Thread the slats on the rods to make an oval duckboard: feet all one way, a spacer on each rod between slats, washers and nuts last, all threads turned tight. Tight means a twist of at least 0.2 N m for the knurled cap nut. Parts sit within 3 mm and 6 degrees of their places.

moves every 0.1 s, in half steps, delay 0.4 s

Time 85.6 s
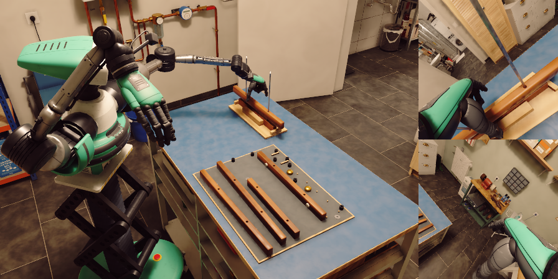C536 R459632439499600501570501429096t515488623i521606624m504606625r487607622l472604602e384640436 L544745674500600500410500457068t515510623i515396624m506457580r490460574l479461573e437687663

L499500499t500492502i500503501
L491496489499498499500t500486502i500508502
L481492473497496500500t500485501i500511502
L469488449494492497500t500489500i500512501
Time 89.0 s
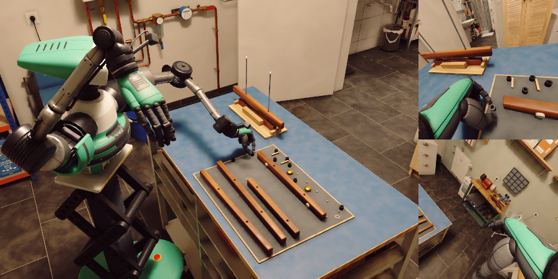C536 R460632439499600501570501429096t515488623i521606624m504606625r487607622l472604602e384640436 L533772599533593483454500411013t515473624i515434625m506456574r490459566l478461560e455700647

hold
hold
hold
Lt500495500i500505500
hold
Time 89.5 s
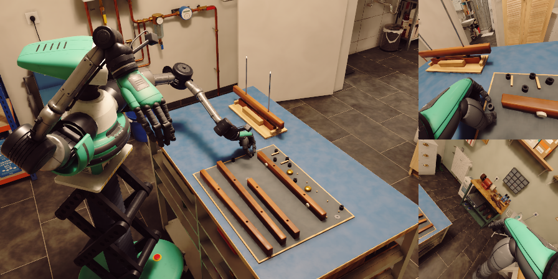C536 R460632439499600501570501429096t515488623i521606624m504606625r487607622l472604602e384640436 L533774599533593483454500411013t515473624i515434625m506456574r490459566l478461560e455701647

Lt500495500i500505500
Lt500496500i500505500
Lt500496500i501505500
Lt500499500i500502500
Lt501495498i501505498m500500499r500500499l501500499
Lt501493497i501507497m500500497r500500497l501500497
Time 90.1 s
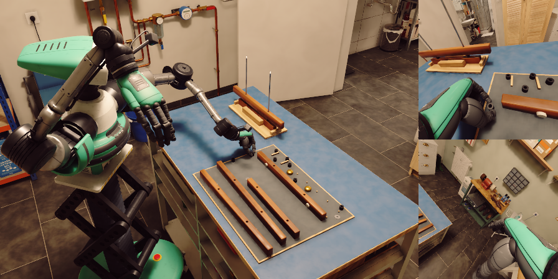C536 R459632439499600501570501429096t515488623i521606624m504606625r487607622l472604602e384640436 L533774599533593483454500411006t515468624i515439626m506456574r490459566l478461560e455701647

Lt501493498
Lt501492498i501507498m500500497r500500497l501500497
Lm500500497r500500497l500500498
Lm500500497l500500498
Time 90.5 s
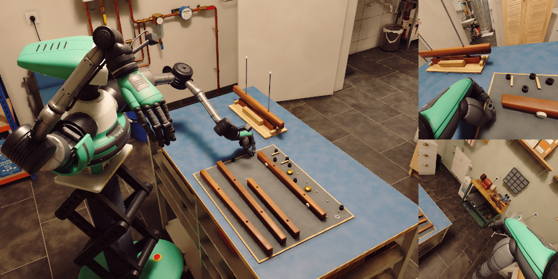C536 R459632439499600501570501429096t515488623i521606624m504606625r487607622l472604602e384640436 L533774599533593483454500411004t515467624i516441626m506456574r490459565l479461559e455701647

Li501508498m500500497r500500497l500500498
L499490501e500490503
L500472503m500500497r500499498l500499498e499482507
L500446508
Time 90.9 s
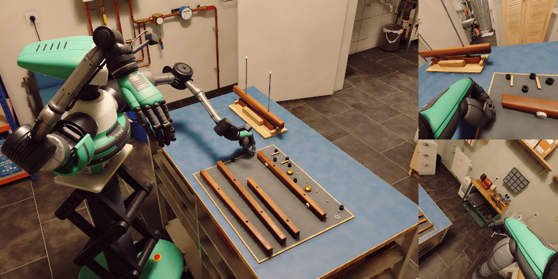C536 R459632439499600501570501429096t515488623i521606624m504606625r487607622l472604602e384640436 L533774599533593483454500411003t515467624i516441625m507456570r490460561l479461556e455701647

L503418517
L504400530500498500500m500499498r499499499l500499499
L506398542
L507402552500498500500
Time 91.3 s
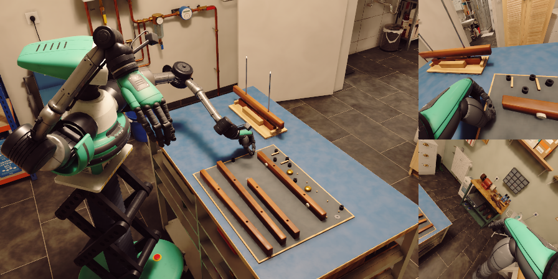C536 R460632439499600501570501429096t515488623i521606624m504606625r487607622l472604602e384640436 L533770599533593483454500411003t515467624i516441626m507456566r490459559l479460553e455698648

L509404562500496500500
L510406569501496501500
L510406569501496501500
L510406569
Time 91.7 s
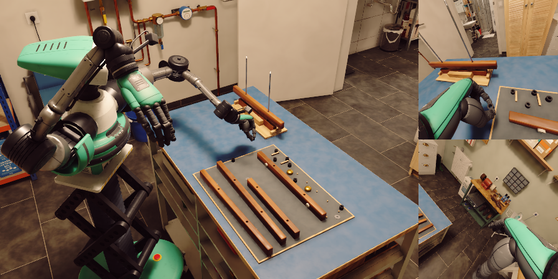C536 R459632439499600501570501429096t515488623i521606624m504606625r487607622l472604602e384640436 L534750606533593483455500411004t515467624i516441626m507455564r490458558l478459552e449692655

L512406571500496500500
L512408571501496499500
L510406569501496499500
L513408569501496499500
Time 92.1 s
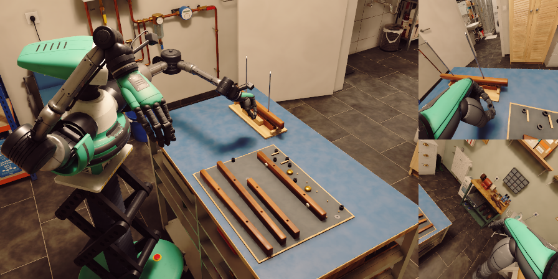C536 R459632439499600501570501429096t515488623i521606624m504606625r487607622l472604602e384640436 L536731620533593484457499410004t515467624i516441626m507455564r490458558l478459552e443687660

L516410569500496500500
L526418568501496501500e514484494
L540426565501496499500e527484484
L549444556501496499500e535484479
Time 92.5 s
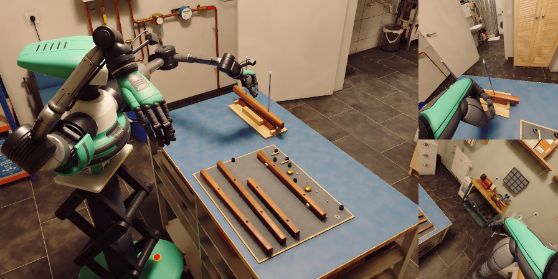C536 R459632439499600501570501429096t515488623i521606624m504606625r487607622l472604602e384640436 L538711634534593484459500409004t515467624i516441626m507455564r490458558l478459552e439684662

L551464548501496499500e535488476
L540482534
L521500518501498499500
L509508506
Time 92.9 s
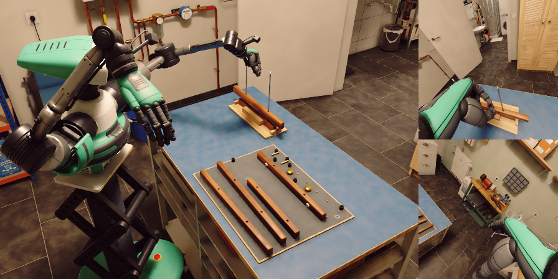C536 R459632439499600501570501429096t515488623i521606624m504606625r487607622l472604602e384640435 L544695648534593485461499408004t515467624i516441626m507455564r490458558l478459552e444681659

hold
hold
hold
L500502500
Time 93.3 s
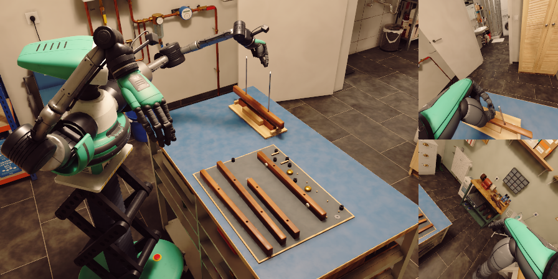C536 R460632439499600501570501429096t515488623i521606624m504606625r487607622l472604602e384640435 L551693654534593485462499407004t515467624i516441626m507455564r490458558l478459552e447680656

hold
L500502500
L499506501
L499510501
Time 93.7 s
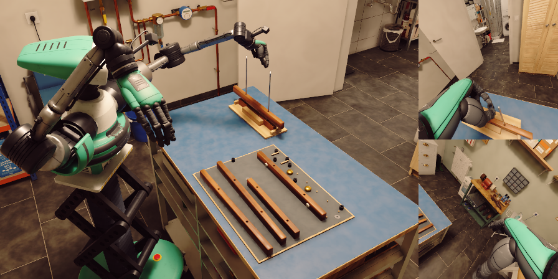C536 R459632439499600501570501429096t515488623i521606624m504606625r487607622l472604602e384640435 L551693654534593486463499407004t515467624i516441626m507455564r490458558l478459552e447680656

L499512501
L500510500
hold
hold
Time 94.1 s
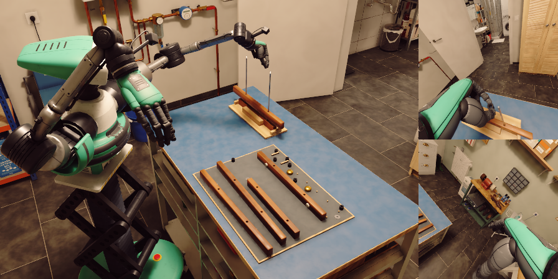C536 R459632439499600501570501429096t515488623i521606624m504606625r487607622l472604602e384640435 L551694654534593486463500407004t515467624i516441626m507455564r490458558l478459552e447680657

hold
L503500497
L508500494
L518502490
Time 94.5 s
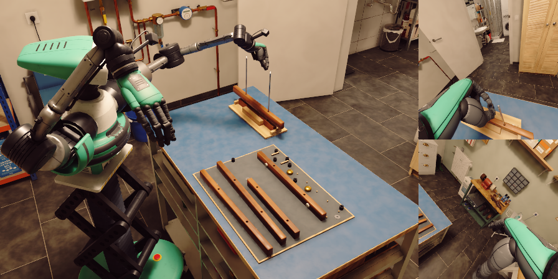C536 R459632439499600501570501429096t515488623i521606624m504606625r487607622l472604602e384640435 L551696654534593486463500407004t515467624i516441626m507455564r490458558l478459552e447681657

L523504489
L518508493
L508510500
L503512503501500499500
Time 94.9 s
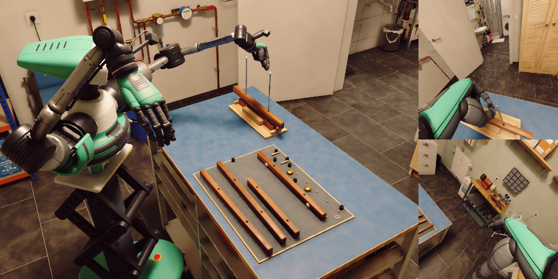C536 R459632439499600501570501429096t515488623i521606624m504606625r487607622l472604602e384640435 L553696653534593486463499407004t515467624i516441626m507455564r490458558l478459552e448680656

L501516504
L500534503
L499554499
L499578499
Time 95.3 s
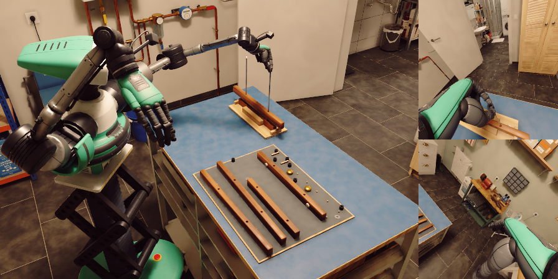C536 R460632439499600501570501429096t515488623i521606624m504606625r487607622l472604602e384640435 L555698653534593486463500407004t515467624i516441626m507455564r490458558l478459552e450681654

L500594500499500501500
L500604500
L499604501
L499602501
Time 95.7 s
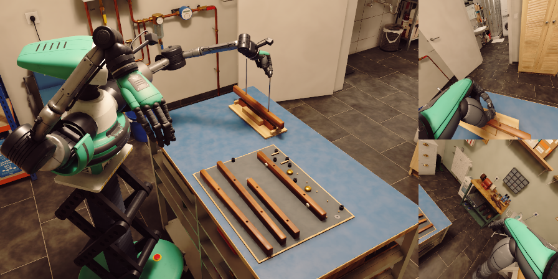C536 R459632439499600501570501429096t515488623i521606624m504606625r487607622l472604602e384640435 L555709653535593487463501407004t515467624i516441626m507455564r490458558l478459552e448683656

L500600500e500510500
L500596500e503512497
L500584500
L497562500
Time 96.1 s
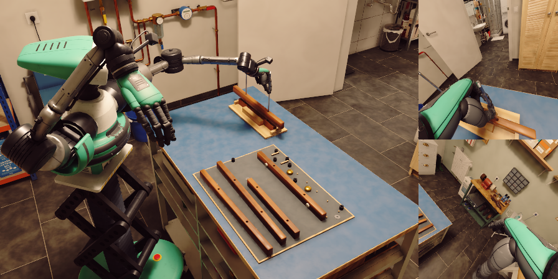C536 R459632439499600501570501429096t515488623i521606624m504606625r487607622l472604602e384640435 L555730653534593487463500407004t515467624i516441626m507455564r490458558l478459552e446688657

L499534501
L500514500
hold
hold
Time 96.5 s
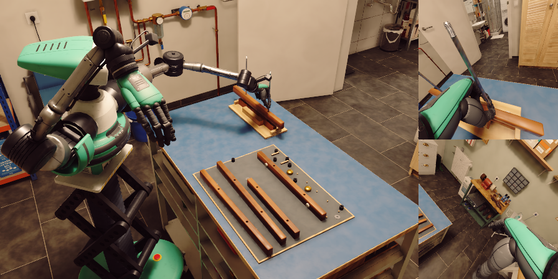C536 R460632439499600501570501429096t515488623i521606624m504606625r487607622l472604602e384640436 L555748653534593487463501407004t515467624i516441626m507455564r490458558l478459552e447691656

hold
L500498500499500501500t501497500i501504499
Lt500501500i500501500
Li500499500
Lt500501500i500498500
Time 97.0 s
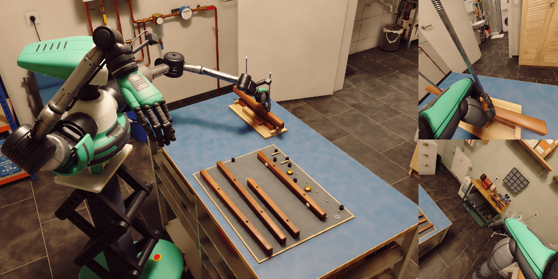C536 R459632439499600501570501429096t515488623i521606624m504606625r487607622l472604602e384640436 L555749653535593487463501407004t515467624i516441626m507455564r490458558l478459552e447691656

Lt500501500i499497500
Lt500503500i499497500
Lt500505500i499493500m500500502r500500502l500501502
Lt500504500m500503504l500501504
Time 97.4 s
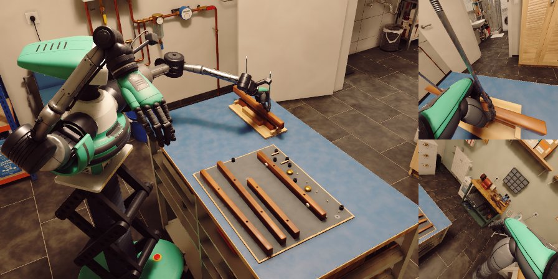C536 R459632439499600501570501429096t515488623i521606624m504606625r487607622l472604602e384640436 L555749653534593486463500407006t515469624i516440626m507455564r490458558l478459552e448691656

Lm500502505r500501506l500501503
Li500499500m500500503
Lm500500502r500501505l501500502
Lm500500502r500500502
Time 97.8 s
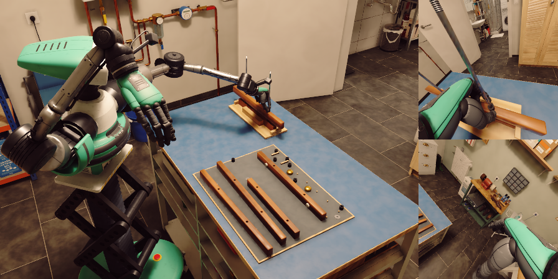C536 R459632439499600501570501429096t515488623i521606624m504606625r487607622l472604602e384640436 L555749653534593486463500407013t515473624i515434626m507456566r490458559l478460554e448691656

L493498501r500500502
L483496506m499500502l500500502
L470488504499502499500i500501499m499500502
L459478499499504499500m500500502
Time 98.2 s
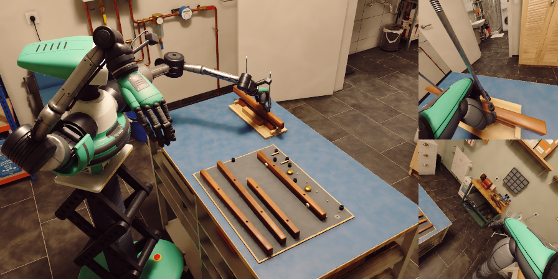C536 R459632439499600501570501429096t515488623i521606624m504606625r487607622l472604602e384640436 L555749653534593486463500407014t515474624i515432626m507457570r490459565l478460557e448691656

L456472482500508500500i500501500m500500502
L463470458499514501500
L478476437499522501500m500499502l501501501
L492488422500528500500
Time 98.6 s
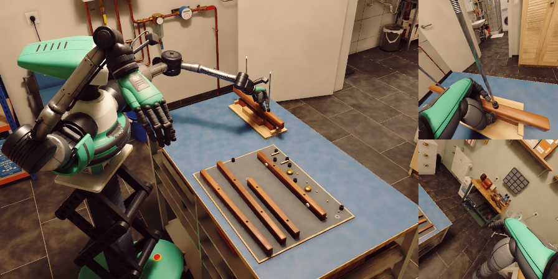C536 R460632439499600501570501429096t515488623i521606624m504606625r487607622l472604602e384640436 L550747654535593486462500408014t515474624i515433625m506457572r490459566l478460559e442690660

L504502414500532500500
L513510409500536500500
L518514408499538501500
L518514405500538500500
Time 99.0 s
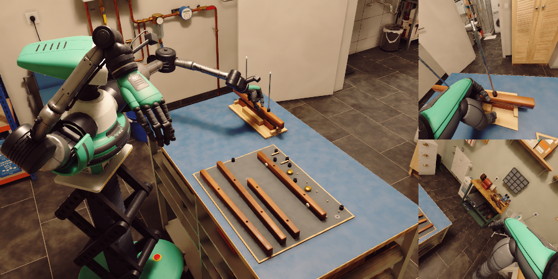C536 R459632439499600501570501429096t515488623i521606624m504606625r487607622l472604602e384640436 L545742642532593481449500414014t515474624i515433626m506457574r490459566l479461560e439688662

L518514405500538500500e530506479
L518514405500538500500e534504474
L519514407500538500500
L519516407500538500500
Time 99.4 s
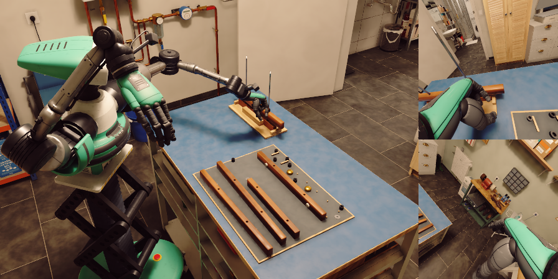C536 R460632439499600501570501429096t515488623i521606624m504606625r487607622l472604602e384640436 L548745623525593473429499430014t515474624i515433626m506456574r490459566l479461560e444690659

L522516415499538499500
L528522426499538499500
L535530445499538499500
L542536463500538500500
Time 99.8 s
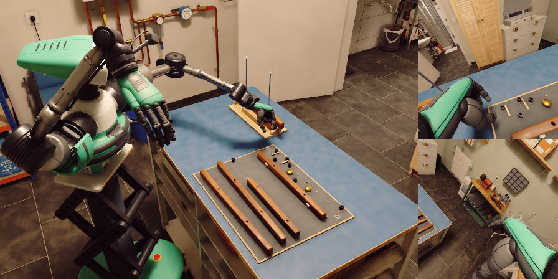C536 R459632439499600501570501429096t515488623i521606624m504606625r487607622l472604602e384640435 L552748603517593468412499452014t515474624i515433626m506456574r490459566l479461560e451692653

L547542484500536500500
L554546502501536499500
L550540515500528497500
L537530517500520497500
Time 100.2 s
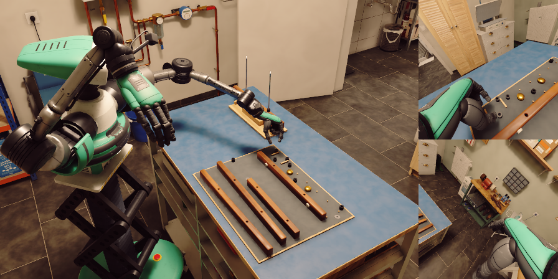C536 R459632439499600501570501429096t515488623i521606624m504606625r487607622l472604602e384640435 L559755590507593464402499478014t515474624i515433626m506456574r490459566l479461560e459696644

L521518513499510499500
L509508506500504500500
hold
hold
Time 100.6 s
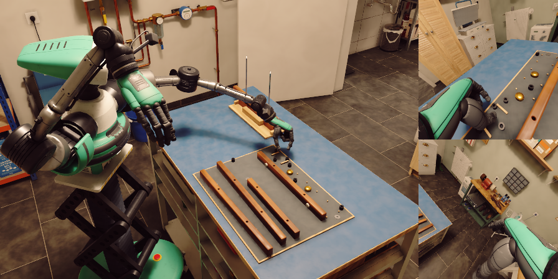C536 R460632439499600501570501429096t515488623i521606624m504606625r487607622l472604602e384640435 L568763591499593463400499499014t515474624i515433626m506456574r490459566l479461560e465701634

hold
hold
hold
L504510496
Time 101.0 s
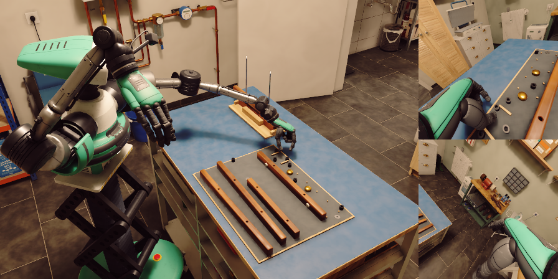C536 R459632439499600501570501429096t515488623i521606624m504606625r487607622l472604602e384640435 L569764592499593463400499501014t515474624i515433626m506456574r490459566l479461560e465702632

L507520490500500497500
L508536483
L510544484
L506540489
L503526497
L501510501
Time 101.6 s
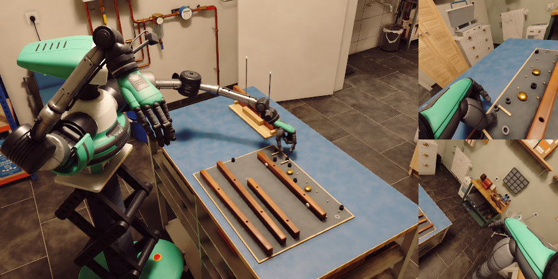C536 R459632439499600501570501429096t515488623i521606624m504606625r487607622l472604602e384640435 L570767590499593463400500501014t515474624i515433626m506456574r490459566l479461560e466704629

L500502500
hold
hold
hold
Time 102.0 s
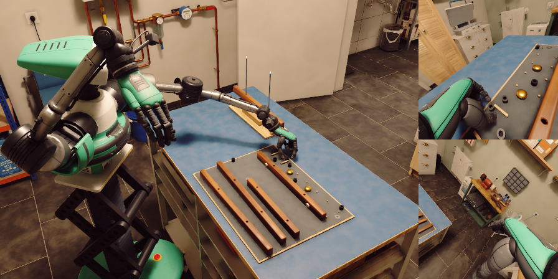C536 R460632439499600501570501429096t515488623i521606624m504606625r487607622l472604602e384640435 L571774589500593463400500501014t515474624i515433626m506456574r490459566l479461560e467707624

hold
hold
L501498501
hold
hold
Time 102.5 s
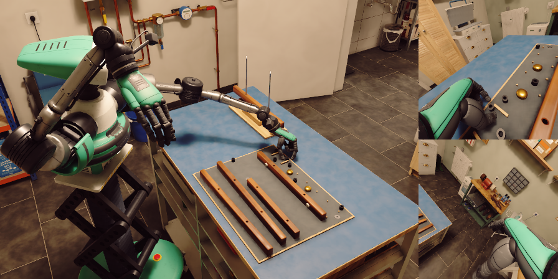C536 R460632439499600501570501429096t515488623i521606624m504606625r487607622l472604602e384640435 L571774588500593463400500501014t515474624i515433626m506456574r490459566l479461560e467707624

hold
Lt500495500i500506500
hold
Lt500495500i500507500
Lt500496500i501507500
Lt500496500i501507500
Lt501497499i501504498
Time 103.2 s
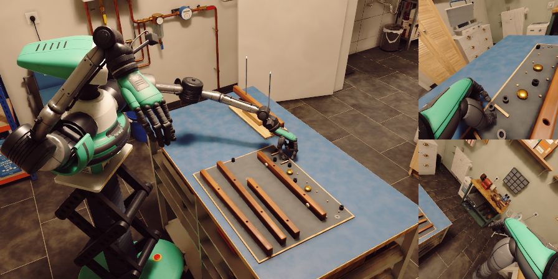C536 R459632439499600501570501429096t515488623i521606624m504606625r487607622l472604602e384640435 L571774589500593463400500501010t515471624i515436626m506456574r490459566l479461560e467707624

Lt501493498i501507497m500500498r500500498l500499498
Lt501492497i501507497m500500497r500500497l501500497
Lt501491498i501508498m500500497l501500497
Lm500500497r500500497l501500497
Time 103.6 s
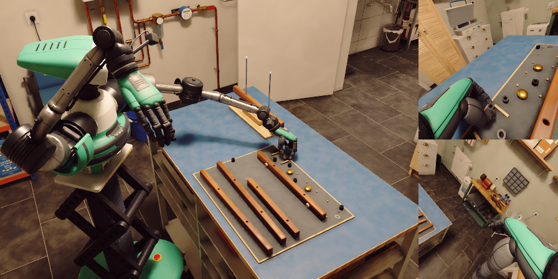C536 R459632439499600501570501429096t515488623i521606624m504606625r487607622l472604602e384640435 L571774589500593463400500501005t515469625i516441627m506456574r490459566l479461560e467707624

Lm500500497r500500497
hold
Lm500500497r500500497l500499498
L499492501
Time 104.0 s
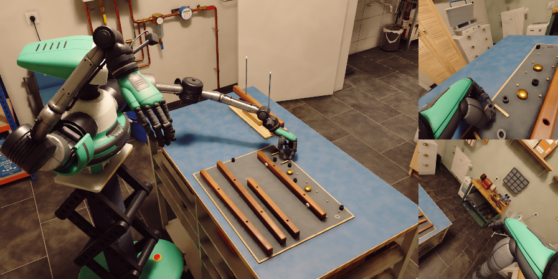C536 R460632439499600501570501429096t515488623i521606624m504606625r487607622l472604602e384640435 L571774589500593463400500501004t515468624i516442626m506456571r490460563l479461557e467707624

L499476501m500500497r500499498l500499498
L494450509500496500500e495468537
L489426520500492500500m500500497r500499499l500499499e488454555
L479416533500488500500e476452569
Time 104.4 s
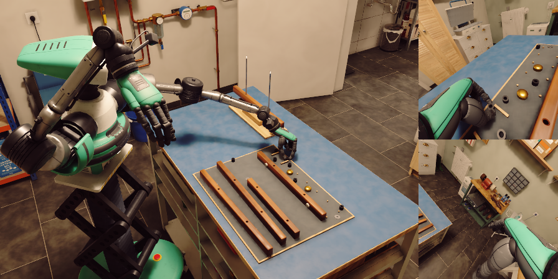C536 R460632439499600501570501429096t515488623i521606624m504606625r487607622l472604602e384640435 L571774589500593463400500501004t515468624i516442626m507456568r490460559l479460554e467707624

L471414544500486500500e468454572
L462422558499482501500r500499499
L458426568499476501500
L454432575499474501500
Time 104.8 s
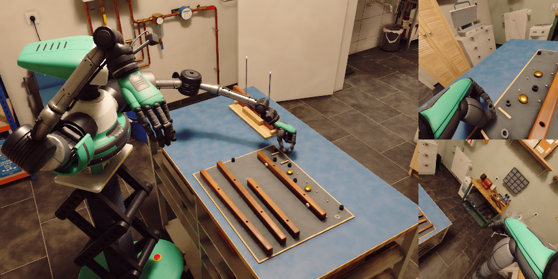C536 R460632439499600501570501429096t515488623i521606624m504606625r487607622l472604602e384640436 L569760592502593463400501496004t515468624i516442626m507456565r490459558l478459552e465699635

L453434580500472500500
L451436581501472501500
L453434580500472503500
L454434578499472501500
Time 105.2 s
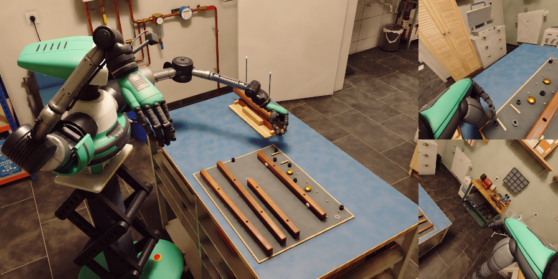C536 R460632439499600501570501429096t515488623i521606624m504606625r487607622l472604602e384640436 L561745605508593464402501480004t515468624i516442626m507456564r490458558l478459552e455691650

L454434578499472501500
L453434580501472501500
L454434581501472501500
L454432581500472500500
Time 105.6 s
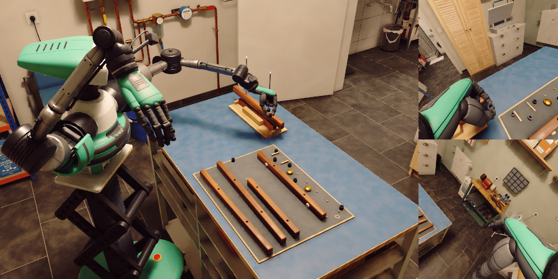C536 R459632439499600501570501429096t515488623i521606624m504606625r487607622l472604602e384640436 L551731622516593466408501460004t515468624i516442626m507456564r490458558l478459552e442687660

L454434581499472501500
L453432580500472503500
L454432578501474501500
L455434580501472501500
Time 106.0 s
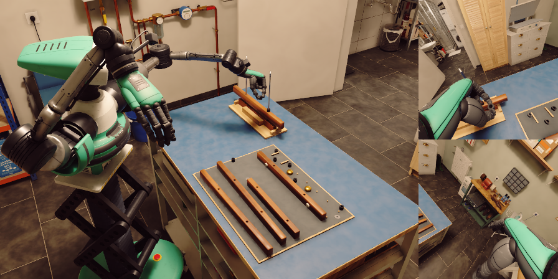C536 R459632439499600501570501429096t515488623i521606624m504606625r487607622l472604602e384640436 L542718638523593470418501442004t515468624i516442626m507456564r490458558l478459552e430684666

L454434581501472501500
L457436581501472501500
L464440582500472500500
L474450584500472500500
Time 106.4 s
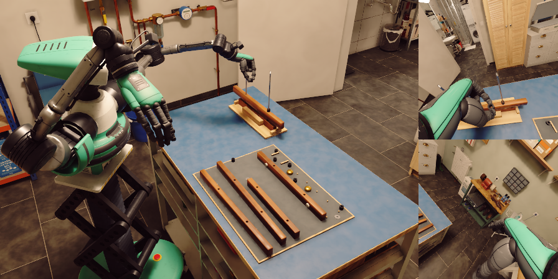C536 R459632439499600501570501429096t515488623i521606624m504606625r487607622l472604602e384640436 L532704655528593475431501427004t515468624i516442626m507456564r490458558l478459552e421682669

L487462588500472500500
L499474592501472501500
L513486595501472501500
L523498590500474500500
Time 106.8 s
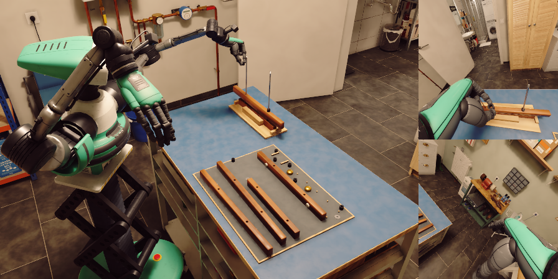C536 R459632439499600501570501429096t515488623i521606624m504606625r487607622l472604602e384640436 L524692672532593481447501415004t515468624i516442626m507456564r490458558l478459552e417682670

L526510579500476500500
L520516556501484499500
L512518528503492500500
L506514508
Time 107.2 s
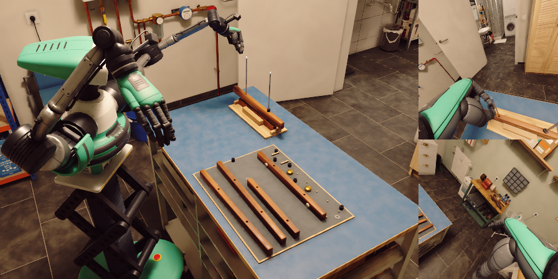C536 R459632439499600501570501429096t515488623i521606624m504606625r487607622l472604602e384640436 L526689691535593487465500406004t515468624i516442626m507456564r490458558l478459552e423681669

hold
Lt502492498
L500500500
hold
